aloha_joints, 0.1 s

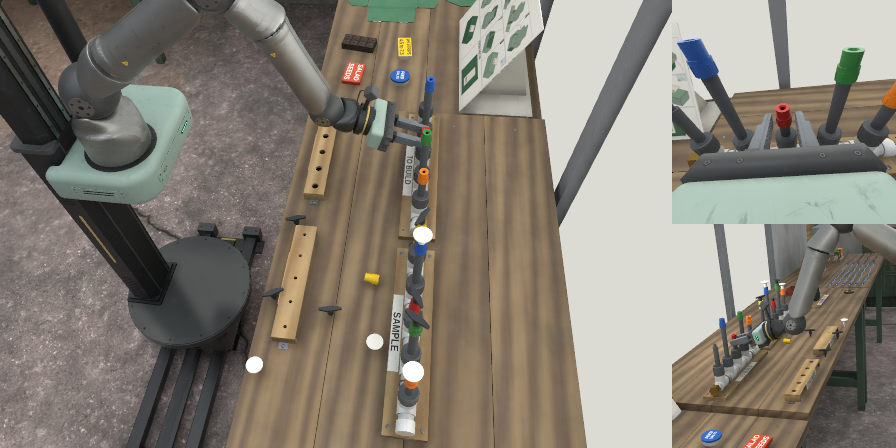R joints -5 48 7 110 13 -52 -10, 723 92 129, 96 1 -29, 1 -100 0, 32. Torso joints 535. Camera 700 -746 959, -13 57 -81, 99 15 -5
[-0.092, 0.839, 0.119, 1.919, 0.224, -0.914, -0.173, 0.29, 0.535]

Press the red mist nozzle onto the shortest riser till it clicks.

[-0.092, 0.842, 0.118, 1.917, 0.224, -0.911, -0.174, 0.29, 0.535]
